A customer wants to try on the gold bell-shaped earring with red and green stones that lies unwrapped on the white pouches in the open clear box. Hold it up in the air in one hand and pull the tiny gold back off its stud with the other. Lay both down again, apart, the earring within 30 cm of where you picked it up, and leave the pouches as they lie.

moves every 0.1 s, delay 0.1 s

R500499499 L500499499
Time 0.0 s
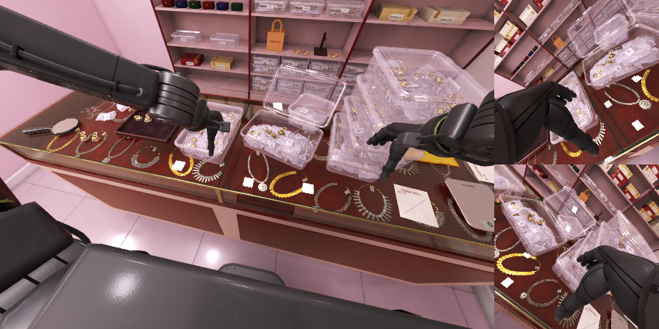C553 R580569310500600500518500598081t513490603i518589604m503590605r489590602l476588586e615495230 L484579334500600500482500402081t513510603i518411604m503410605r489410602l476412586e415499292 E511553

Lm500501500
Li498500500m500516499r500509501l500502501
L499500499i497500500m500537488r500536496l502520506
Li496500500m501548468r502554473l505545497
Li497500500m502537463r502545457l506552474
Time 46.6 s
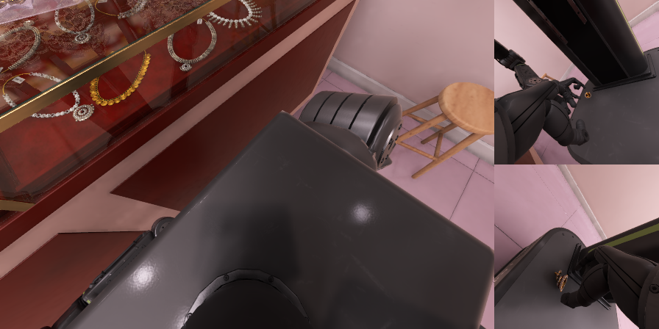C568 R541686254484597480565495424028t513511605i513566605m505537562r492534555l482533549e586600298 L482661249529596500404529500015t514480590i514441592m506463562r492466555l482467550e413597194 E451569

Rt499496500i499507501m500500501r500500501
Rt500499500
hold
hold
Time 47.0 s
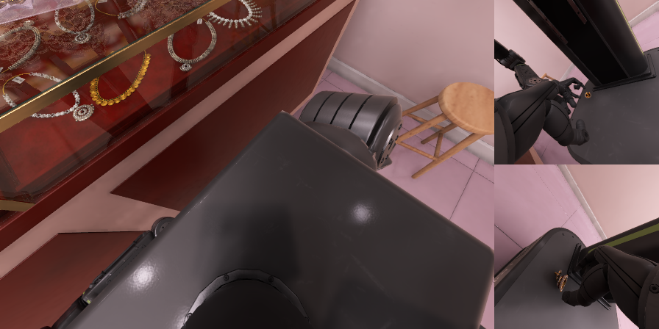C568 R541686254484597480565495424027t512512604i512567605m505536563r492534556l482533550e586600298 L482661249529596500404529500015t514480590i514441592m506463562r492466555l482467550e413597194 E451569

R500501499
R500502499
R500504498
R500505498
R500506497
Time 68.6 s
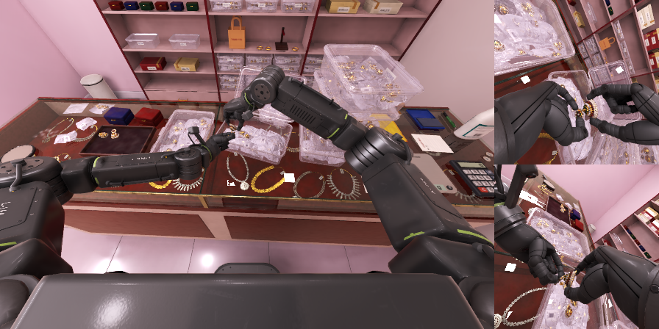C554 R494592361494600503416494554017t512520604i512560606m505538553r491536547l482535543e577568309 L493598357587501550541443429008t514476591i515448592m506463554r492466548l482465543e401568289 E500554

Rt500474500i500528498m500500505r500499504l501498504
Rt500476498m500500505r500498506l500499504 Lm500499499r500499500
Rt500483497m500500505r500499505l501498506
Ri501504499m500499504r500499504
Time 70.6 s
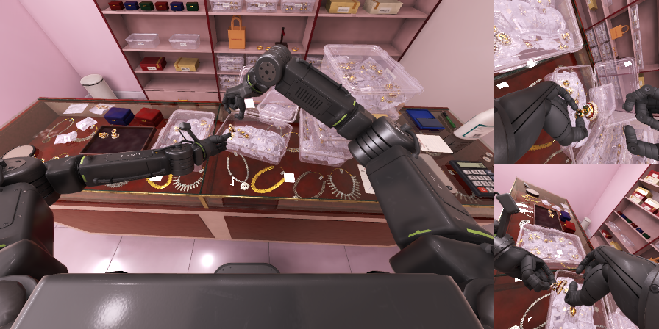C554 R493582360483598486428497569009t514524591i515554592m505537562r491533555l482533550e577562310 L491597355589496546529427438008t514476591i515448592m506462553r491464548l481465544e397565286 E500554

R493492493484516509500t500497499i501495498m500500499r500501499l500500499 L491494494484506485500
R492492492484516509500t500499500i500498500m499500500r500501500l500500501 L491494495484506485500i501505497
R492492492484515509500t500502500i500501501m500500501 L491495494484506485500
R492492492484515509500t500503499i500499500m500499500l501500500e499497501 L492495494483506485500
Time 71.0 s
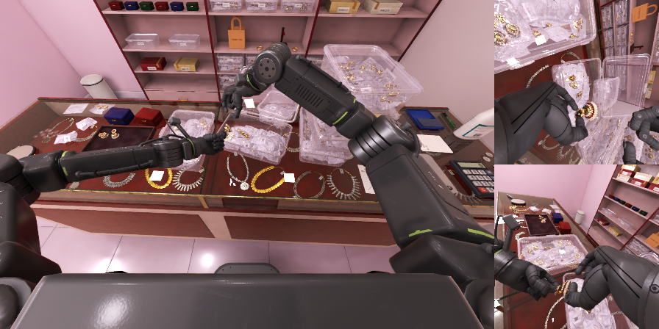C554 R490579358470591473442505581008t514523590i515551591m505537562r492534555l482533550e577561311 L488596354591489541511413451008t514476591i515448592m506462553r491464548l481465544e394560283 E500554

R493493492484515509500t500501500i500500501m500500501l501500500e502494501 L491495494483505485500i501505498
R494493492484516509500i500499500m500500499l500500499e504495500 L491494494483505485500
R495495493484516509500t500503499i500497499r500500499 L492494494484505485500
R496498494484516509500t500500501i500499499m500501500r500499500 L492494494484506485500
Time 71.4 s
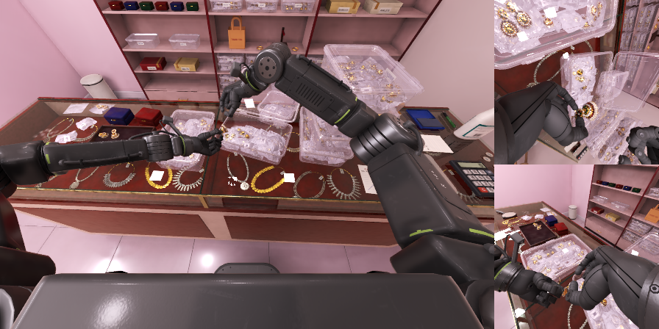C554 R487576355456582464455515588006t514525590i515552592m505536562r492534555l482533550e578560311 L485594352590480538493405469008t514476591i515448592m506462553r491464548l481465544e392552283 E500554

R497503495484515509500t500502499i500497499m500500499 L492495494484506485500e506474507
R499507496484515509500t500501501i500501501m500500501l500500501 L491495495484506486500e505480505
R500510497484515509500 L491495494483506486500r500500499e503489503
R501511498484516509500 L492495494483506486500t500495498i501506497e500496500
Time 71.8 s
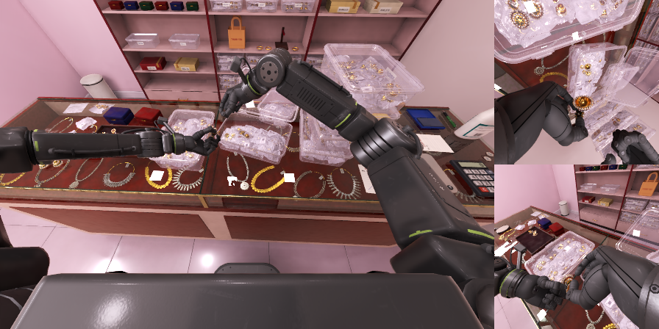C554 R485576354441569458469528591003t514527590i515550591m505536562r492533555l482533550e579562310 L482591350588472537475404487008t514476591i515448592m506462553r491464548l481465544e393542284 E500554

R502511498484516509500 L493495493483506485500t500496498i501505497
R502512498484515509500 L492496493484506485500
R501512497484515509500 L492495493484506485500i501505498e499510500
R499511497485514508500 L492495494484506485500e497512497
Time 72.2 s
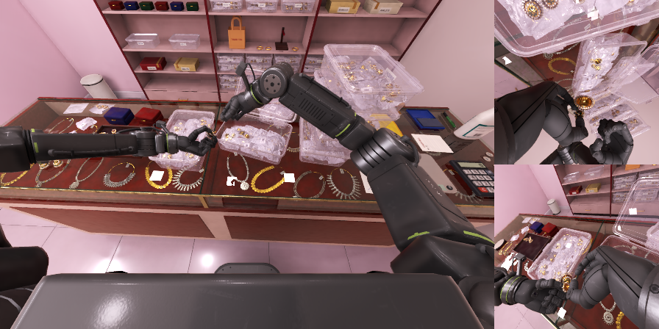C554 R485580354428555459481542589004t515528591i515551592m505536563r492533555l482533550e581568308 L479590349585464538459409507008t514476591i515448592m506462553r491464547l481465544e393542284 E500554

R497510495488511507500 L492495494484506485500e497515498
R494509493492508505500e500510497 L492495494484505485500e498515497
R491507492 L493495493485505486500e498513497
R489507491498502501500 L494495494487504488500e499512498
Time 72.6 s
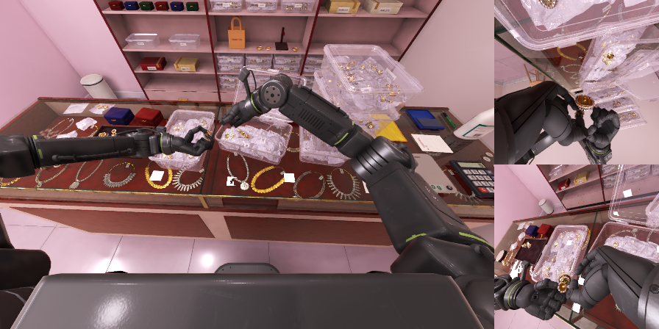C554 R483584352419544462488552584004t515528591i515551592m505536563r492533555l482533550e582572306 L476589347581457540445420526008t514476591i515448592m506462553r491464547l481465544e392546283 E500554

R488506490 L496496495490504491500e501509501
R489505491 L497497497493503493500e501505501
R491504492
R494503494
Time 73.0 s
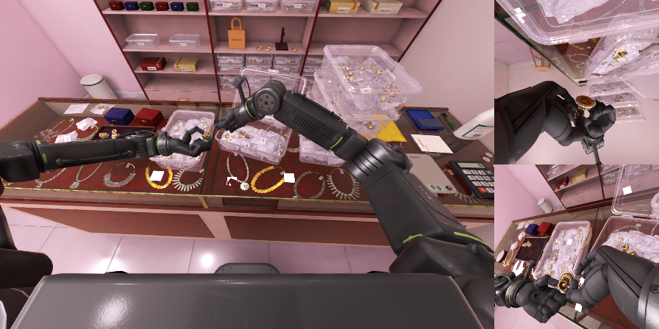C554 R480586350418543462489553584004t515528591i515551592m505536563r492533555l482533550e580574306 L474588346578453542439430537008t514476591i515448592m506462553r491464547l481465544e391549282 E500554

R497501496
L501499498
hold
hold
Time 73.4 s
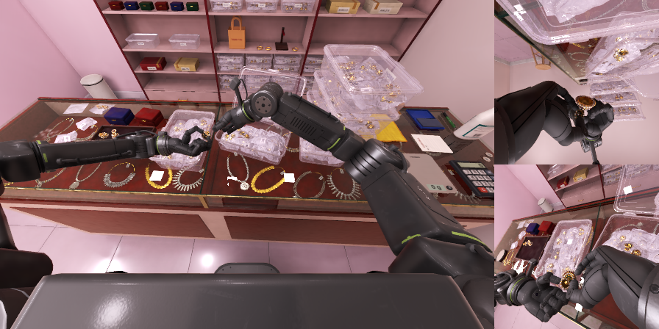C554 R478587349418543462489553584004t515528591i515551592m505536563r492533555l482533550e579574306 L474588346578453542438431538008t514476591i515448592m506462553r491464547l481465544e391550282 E500554

hold
R498500497501501499500
R495501495502502499500
R492503493502502498500
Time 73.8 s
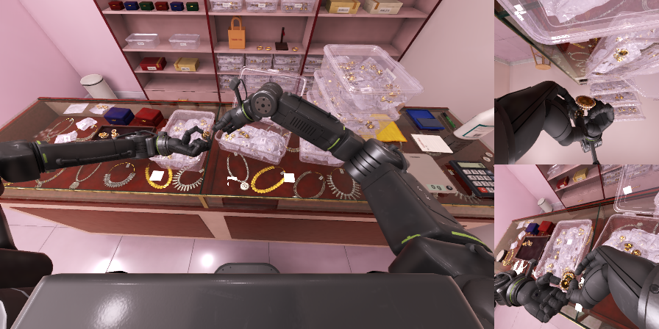C554 R478587349418544462490553584004t515528591i515551592m505536563r492533555l482533550e579574306 L474588346578453542438431538008t514476591i515448592m506462553r491464547l481465544e391550282 E500554

R491504492502502499500
R492503493502501499500
R494503494
hold
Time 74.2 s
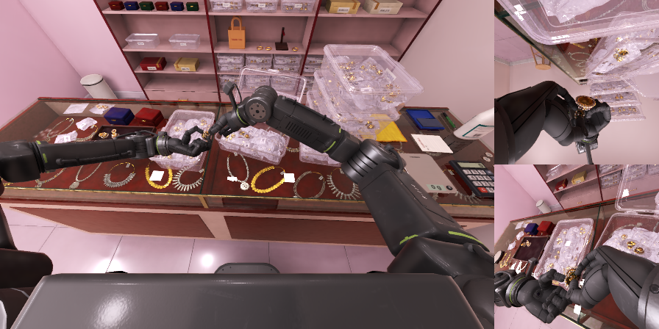C554 R475588347418546465492551585004t515528591i515551592m505536563r492533555l482533550e578574306 L474588346578453542438431538008t514476591i515448592m506462553r491464547l481465544e391550282 E500554

R499501497
hold
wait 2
R501499499t500505500i500495500
hold
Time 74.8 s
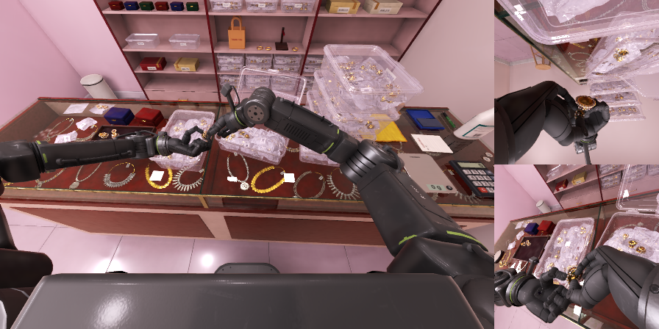C554 R474589346418546465492551586003t515528591i515551592m505536563r492533555l482533550e577575306 L474588346578453542438431538008t514476591i515448592m506462553r491464547l481465544e391550282 E500554

Ri500495500
Rt500498500i501495500
Rt500500499i500498499l500500499
Rt501503497i501496497m500500498r500501498l500500498
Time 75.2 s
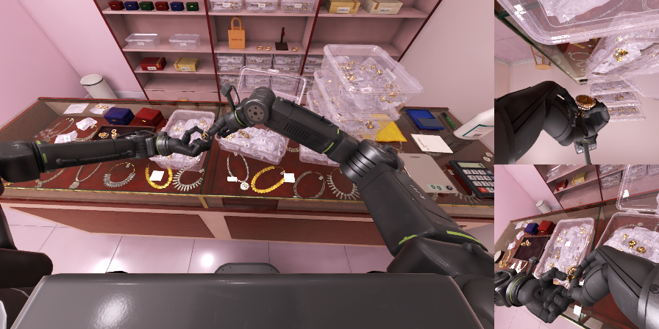C554 R474588346418546465492551586000t514530591i516546593m505536563r492533555l482533550e577575307 L474588346578453542438431538008t514476590i515448592m506462553r491464547l481465544e391550282 E500554

Rt501503498i501498497m500500497r500500497l501500498
Rt501504499i501497499l501500498
Rt500503499i500497499m500500497r500500498l501501498
Rm500500497r500500498
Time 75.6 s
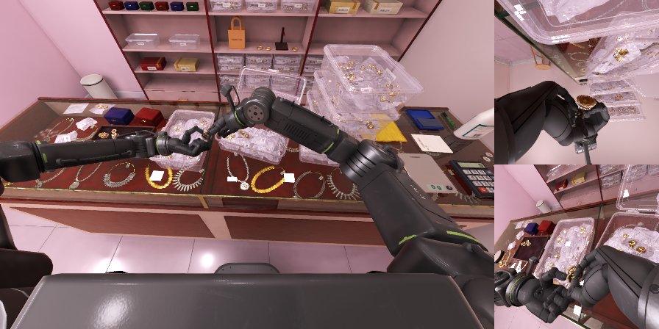C554 R474589346418546465492551586000t515532590i516545591m505537560r492533553l482533548e577575307 L474587346578453542438431538008t514476590i515448592m506462553r491464547l481465544e391550282 E500554

Rt500504498r500500498l500500498
Ri501497498m500500497r500500498l500500498
Ri501496498 Li501506496r500500501
Rr500501498l500501498 Lt501493497i501508495
Rm500501499 Lr500499500
